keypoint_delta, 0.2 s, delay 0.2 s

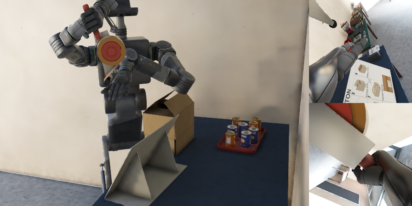R -283 141 1337, -77 40 -50, 55 0 -84, 0, tips 38 65 101, 20 40 66, 5 40 65, -10 35 62, -23 34 59. L -172 459 1501, -4 97 -24, 17 24 96, 36, tips 71 -95 76, 26 -139 101, 4 -152 103, -17 -142 100, -38 -120 89. Base. Camera 1592, -1 30 95, 100 4 0

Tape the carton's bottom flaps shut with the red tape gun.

R500498499500503501500503501t496509495i500504487m500506491r499505487l501505485 L500500500499499494501502505t485491497i501496496m500499499r499498497l498497496 B499500502
